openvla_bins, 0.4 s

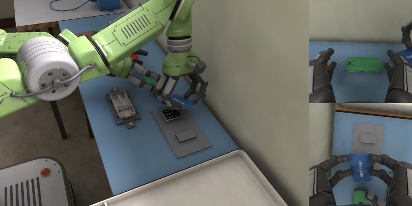R 75 3 655, 9 89 45, -86 30 -41, 39, tips 18 -30 131, 18 25 131, -18 27 131, -18 -27 131. L -13 -101 752, 77 12 62, 40 66 -63, 124, tips 18 70 147, 18 -70 146, -18 -70 147, -18 70 146. Base. Camera 513, 5 -71 -71

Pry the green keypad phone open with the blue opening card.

128 128 128 128 128 128 49 128 128 128 128 128 128 128 128 128 128 128 128 134 139 132 128 127 127 251 128 128 128 128 128 128 128 128 128 128 128 128 128 128 128
